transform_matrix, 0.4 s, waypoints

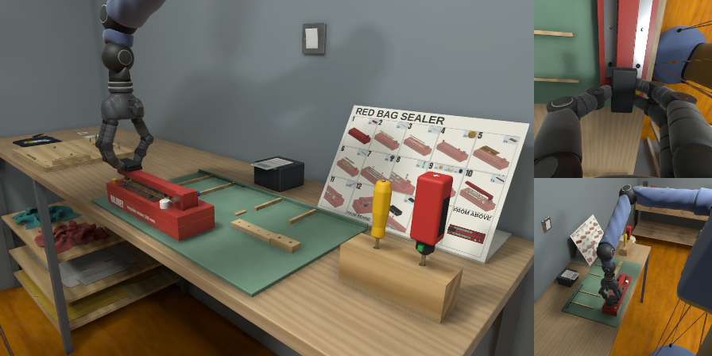R 537 146 129, -2 -2 -100, -98 -19 2, 33, tips 0 -28 176, 15 28 178, -15 27 178. Camera 260 -917 406, 54 79 -30, 82 -57 0
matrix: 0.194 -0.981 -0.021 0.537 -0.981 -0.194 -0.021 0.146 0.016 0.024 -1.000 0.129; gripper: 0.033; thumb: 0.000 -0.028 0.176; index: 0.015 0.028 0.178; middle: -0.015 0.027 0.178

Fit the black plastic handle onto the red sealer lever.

matrix: 0.195 -0.981 -0.019 0.536 -0.981 -0.194 -0.021 0.146 0.017 0.023 -1.000 0.136; gripper: 0.019; thumb: 0.000 0.000 0.164; index: 0.015 0.003 0.169; middle: -0.015 0.003 0.169
